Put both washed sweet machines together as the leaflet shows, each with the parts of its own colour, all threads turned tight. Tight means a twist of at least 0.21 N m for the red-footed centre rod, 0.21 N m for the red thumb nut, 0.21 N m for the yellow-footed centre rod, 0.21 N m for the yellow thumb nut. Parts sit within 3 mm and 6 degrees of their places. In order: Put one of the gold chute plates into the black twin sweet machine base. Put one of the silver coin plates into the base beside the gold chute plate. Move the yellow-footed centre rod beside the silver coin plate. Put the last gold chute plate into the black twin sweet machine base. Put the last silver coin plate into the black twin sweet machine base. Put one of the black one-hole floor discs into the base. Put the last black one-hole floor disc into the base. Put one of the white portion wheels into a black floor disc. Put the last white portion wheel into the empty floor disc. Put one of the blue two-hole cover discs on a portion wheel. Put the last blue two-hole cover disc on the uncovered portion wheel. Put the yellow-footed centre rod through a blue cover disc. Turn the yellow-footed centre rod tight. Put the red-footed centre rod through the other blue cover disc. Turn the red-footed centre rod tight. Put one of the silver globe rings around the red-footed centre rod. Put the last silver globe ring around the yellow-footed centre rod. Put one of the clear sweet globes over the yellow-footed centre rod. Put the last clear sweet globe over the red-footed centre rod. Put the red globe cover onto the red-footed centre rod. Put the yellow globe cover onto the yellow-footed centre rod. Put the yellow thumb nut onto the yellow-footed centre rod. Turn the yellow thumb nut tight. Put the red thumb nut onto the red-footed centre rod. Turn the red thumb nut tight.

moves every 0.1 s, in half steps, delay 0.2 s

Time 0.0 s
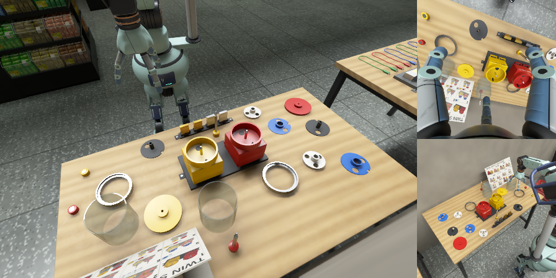C549 R449587389500600500598500518142t500418647i571541647m429541647e434507473

hold
B500499501
B500495503
B501490505
B502485507
B502481510
B502477512
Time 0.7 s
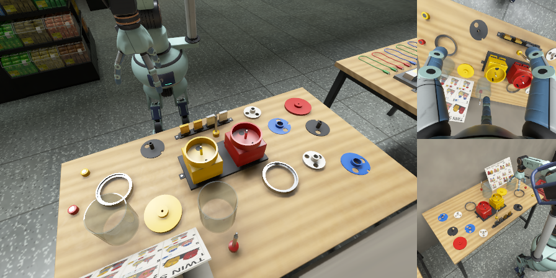C549 R448587389499600499598501519142t500418647i571541647m429541647e433507473

B502474514
B503470516
B503468517
B503465519
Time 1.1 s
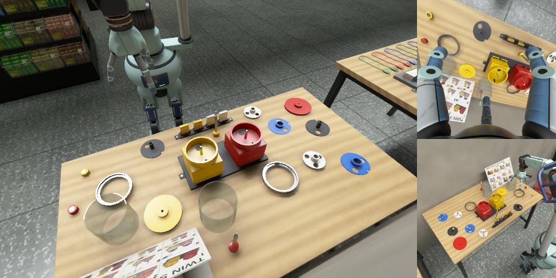C549 R443587387500600499598501522142t500418647i571541647m429541647e425507470

B503464520
B504463520
B504463519
B504463519
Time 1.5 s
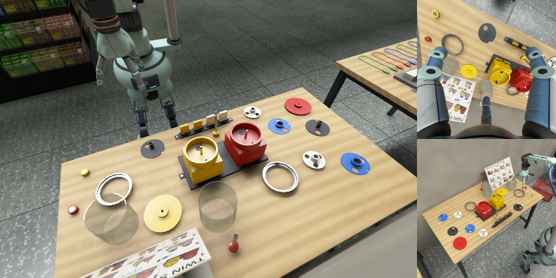C549 R436587384500600499596500528142t500418647i571541647m429541647e413507466

B503464519
B503467518
B503469517
B503472515
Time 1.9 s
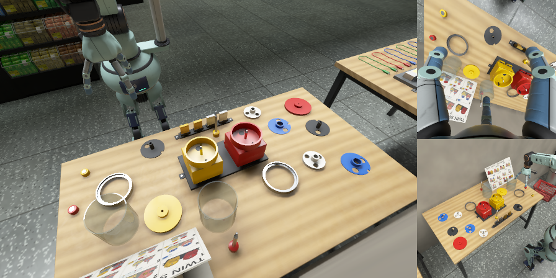C549 R428587380500600500594500533142t500418647i571541647m429541647e401507461

B503475513
B502479511
B501483509
B501488507
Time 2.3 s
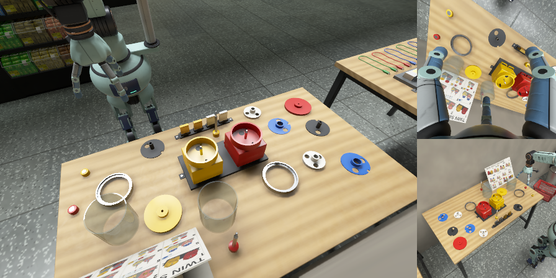C549 R422587377500600499593500538142t500418647i571541647m429541647e391507456

B501492504
hold
hold
hold
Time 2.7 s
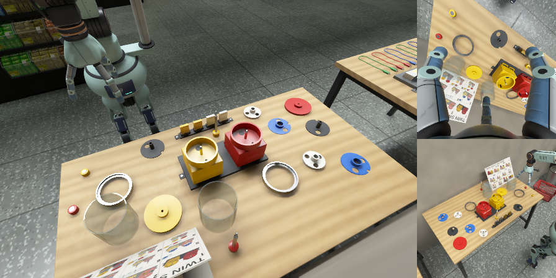C549 R420587375500600499592500540142t500418647i571541647m429541647e387507454

hold
hold
R510504497498504499500t500505500i496498500m504498500
R522510498498510499500t500511500i491495500m509495500
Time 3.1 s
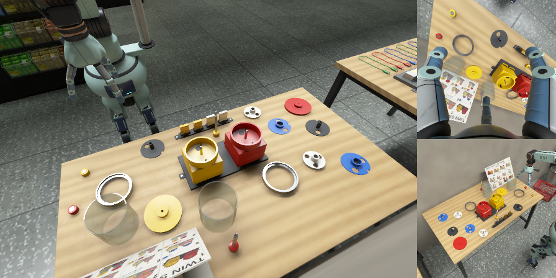C549 R420587375500600499592500540142t500418647i571541647m429541647e387507454

R539524497495520497500t500511500i490494500m510494500
R553540497491530496500t500510500i491495500m509495500
R569558507488540493500t500507500i491495500m509495500
R574572518487550489500t500505500i491495500m509495500
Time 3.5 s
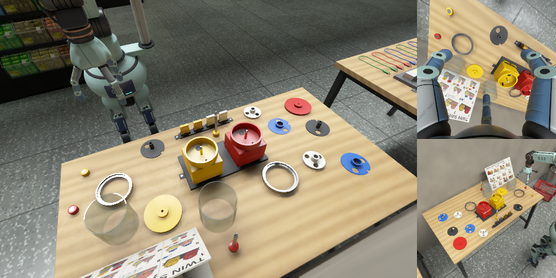C549 R424589375501600497595500532128t500428647i562536647m438536647e389507453

R572582533485556485500t500505500i491495500m509495500
R565586546485556484500t500506500i491495500m509495500
R555588559484558482500t500507500i491494500m509495500
R546584566486556479500t500508500i491494500m509494500
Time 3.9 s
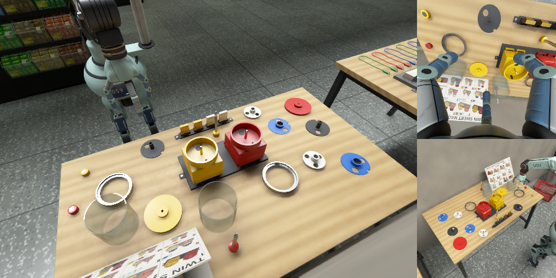C549 R440605378505599487600495497107t500436647i552530647m448530647e394509454

R538578566488550479500t500508500i490494500m510494500
R528570561490544480500t500508500i490494500m510494500
R524560554493538483500t500508500i490495500m510495500
R520550546496532485500t500508500i495497500m505497500
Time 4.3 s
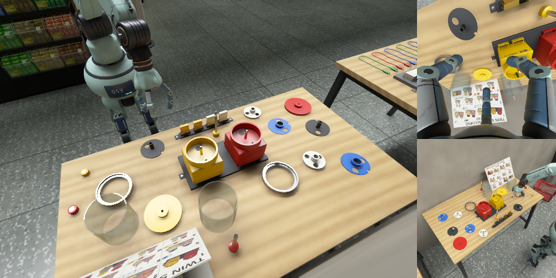C549 R451623391511596473588478458084t500445647i541523647m459524647e400508458

R517544539496526487500t500511500i496498500m504498500
R514538535496524487500t500503500i495497499m505497499
R513534532497522488500t500512497i483490494m518490494
R512534528497520488500t500505499i496498499m504497499
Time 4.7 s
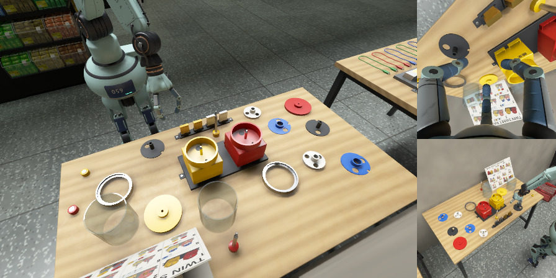C549 R456635401514593465573467440064t500456647i533519647m467519647e405510459

R514532525497518488500t500515497i488493496m512493496
R514534527497520488500t500499501i509505502m490505502
R516534527497522488500i509505502m491505502
R518538528496522487500
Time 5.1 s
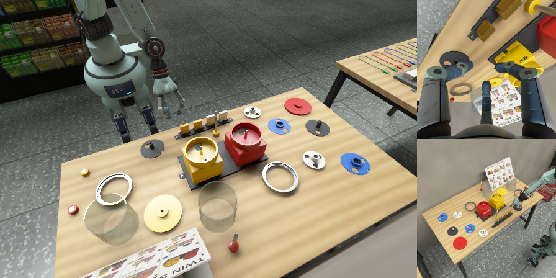C549 R459642407516590461560459431042t500466645i523513644m477513644e410513459

R522544527497522484500
R524548526497522484500
R515538516497516490500
R509526508498508494500
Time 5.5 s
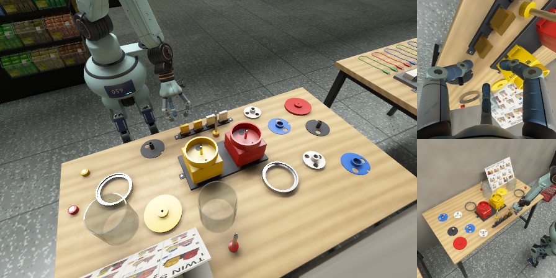C549 R463651413518588456543452423056t500463646i531518646m469518646e418518459

R503514503
hold
hold
R500500500
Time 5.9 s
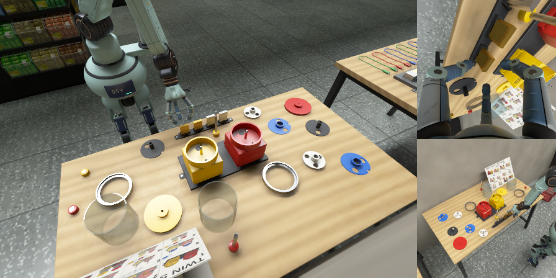C549 R466657416519586453535450421057t500463646i532518646m469518646e423523458

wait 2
R500508500
R502518499
R504528499502500499500
R502534501
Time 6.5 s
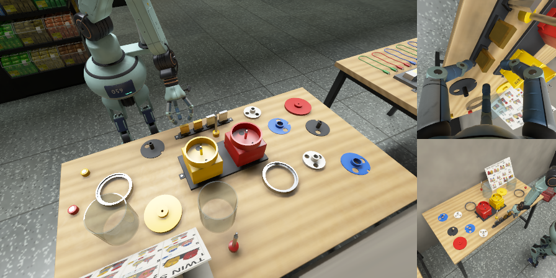C549 R466657416520586453535449421057t500463646i532518646m469518646e424523458

R502530501499500498500
R500522500
R500512500
hold
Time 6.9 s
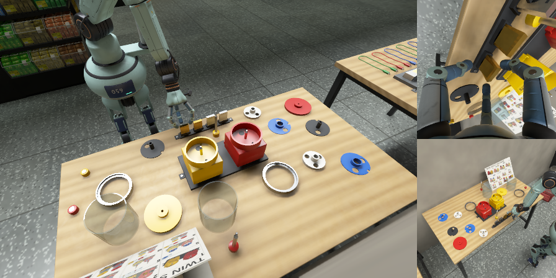C549 R466664416520586454534450421057t500463646i532518646m469518646e427528456

hold
Rt500505500i496498500m504498500
hold
Ri496498500m504498500
Rt500504500i496498500m504498500
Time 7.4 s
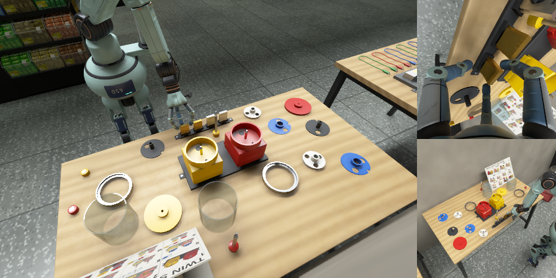C549 R466666416520586454534449421057t500463646i532518646m469518646e428530455

Rt500504500i496498500m504498500
Rt500502499i496498499m504498499
Rt500504498i493496497m507496497
Rt500506498i490494496m510494496
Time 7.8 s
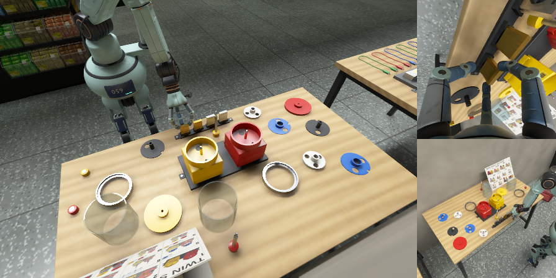C549 R466666416520586454534449421045t500470646i527515647m473515647e428529455

hold
hold
hold
hold
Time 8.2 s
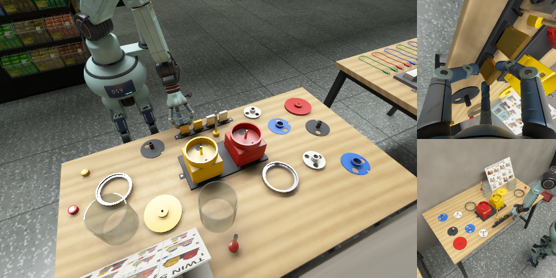C549 R466666416520586454534449421038t500476644i526512645m474512645e428529455

hold
hold
R500490500
R499476498
R502460491
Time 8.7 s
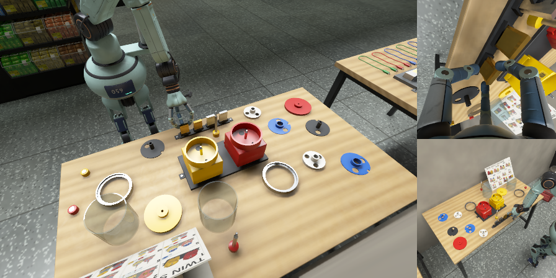C549 R466666416520586454534449421037t500477644i526511645m474511645e428529455

R505452476
R513456444
R519466415
R523480398
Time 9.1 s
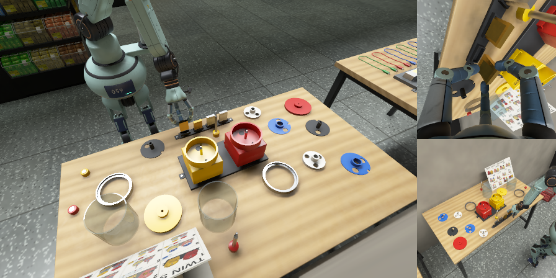C549 R467658413520586454534449421036t500477644i526511645m474510645e423524457

R523492393
R522504404500500500500
R520512424
R513518452
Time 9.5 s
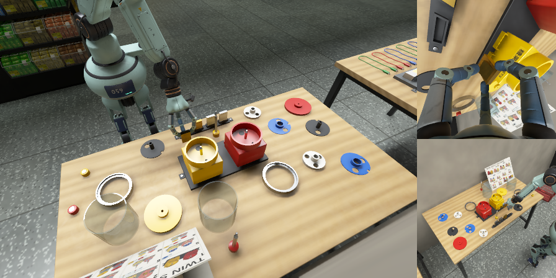C549 R472654390520587454534450420036t500477644i526511645m474510645e420527450

R505518480
R502512493
hold
hold
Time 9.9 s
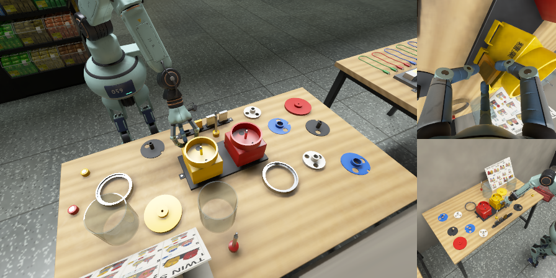C549 R474657381520587454534450420036t500477644i526511645m474510645e422533444

R500500500
hold
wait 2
R501504496
R501508489498498499500
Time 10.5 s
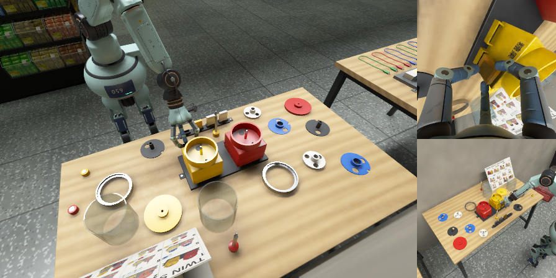C549 R474658381520586454534450420036t500477644i526511645m474510645e422534444

R502506491
R500504494
R501506498
R500512500
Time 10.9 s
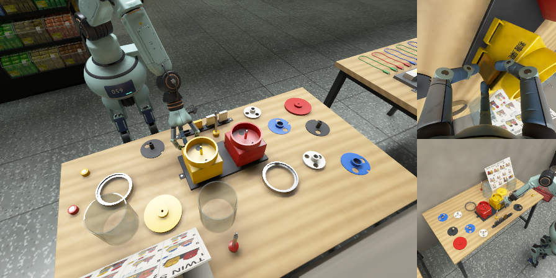C549 R474659379521586453534449421036t500477644i526511645m474510645e422535443

R500516500
R500520500
R500518500
R500514500
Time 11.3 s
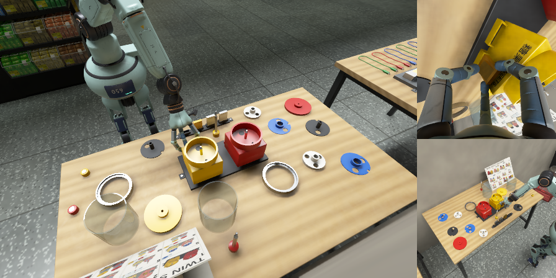C549 R474662379521586453534449421036t500477644i526511645m474510645e423537442

R500508500
hold
hold
R498502501t500499500i492499498m508499498
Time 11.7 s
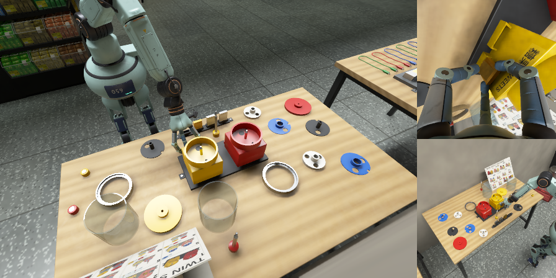C549 R474664379521586453534449421036t500477644i526511645m474510645e424539441

R499504502t500494501i497502499m503502499
Rt500489502i503506501m496506501
Rt500489502i505507501m495507501
Ri505506501m495506501
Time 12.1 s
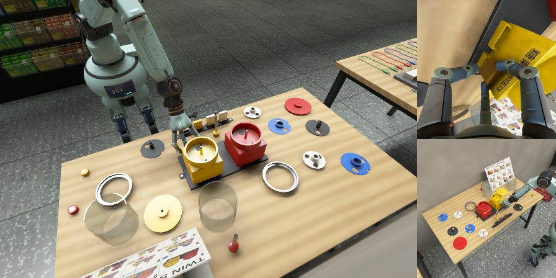C549 R474665379521586453534449421038t500475644i526511645m474511645e424539441

Ri505506501m495506501
Ri505506501m495506501
Rm496506501
Ri504506501
Ri504507501m497506501
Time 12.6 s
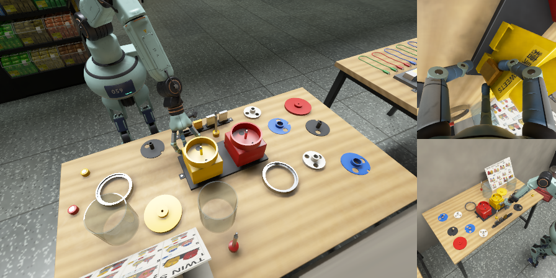C549 R474665380521586453534449421054t500465646i530516646m469516646e424539441

Ri504507502m497506502
Rm497507502
R503496495i504507502
R503488495i504507501
R503478495i504508501
R502462501i503508501m498507501
R504452513
